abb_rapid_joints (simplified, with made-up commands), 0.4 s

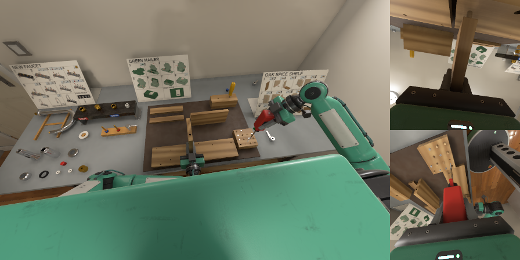R joints -4 56 11 124 89 -95 -53, 413 -359 273, 6 50 -86, -99 13 0, 42. L joints 29 16 -99 109 -56 -97 92, 414 -32 143, 99 -3 -14, 3 100 1, 18. Torso joints 845. Base. Head -9 58. Camera 120 -13 762, 52 -8 -85, -15 -99 0
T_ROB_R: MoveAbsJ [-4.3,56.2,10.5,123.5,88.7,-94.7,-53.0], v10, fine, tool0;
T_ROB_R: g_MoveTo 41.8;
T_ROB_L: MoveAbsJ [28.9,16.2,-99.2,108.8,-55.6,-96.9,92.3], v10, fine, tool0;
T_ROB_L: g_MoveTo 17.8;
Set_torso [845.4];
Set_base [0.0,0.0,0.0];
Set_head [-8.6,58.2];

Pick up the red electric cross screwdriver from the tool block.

T_ROB_R: MoveAbsJ [-4.5,56.3,10.9,123.8,88.9,-94.7,-52.9], v10, fine, tool0;
T_ROB_R: g_MoveTo 31.9;
T_ROB_L: MoveAbsJ [29.0,16.3,-98.9,109.4,-55.8,-97.1,91.5], v20, fine, tool0;
T_ROB_L: g_MoveTo 0.0;
